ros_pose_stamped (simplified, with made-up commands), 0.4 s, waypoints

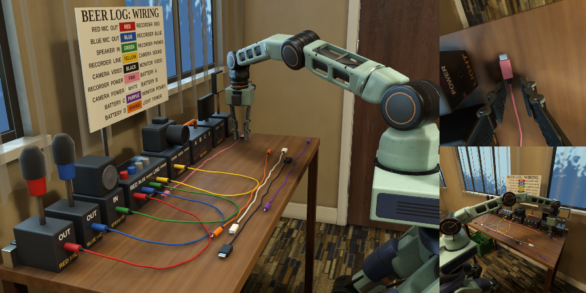R 587 -427 22, 0 -5 -100, -100 0 0, 27. Base. Camera 87 1077 480, 35 -89 -30, -93 -35 -3
pose: {position: {x: 0.5866, y: -0.4271, z: 0.0223}, orientation: {x: 0.708, y: -0.706, z: 0.020, w: 0.017}}
gripper: {position: 0.0270}
base: {forward: 0.0000, left: 0.0000, turn_left: 0.000}

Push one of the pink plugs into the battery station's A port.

pose: {position: {x: 0.5737, y: -0.4322, z: 0.0719}, orientation: {x: 0.706, y: -0.704, z: 0.055, w: 0.057}}
gripper: {position: 0.0262}
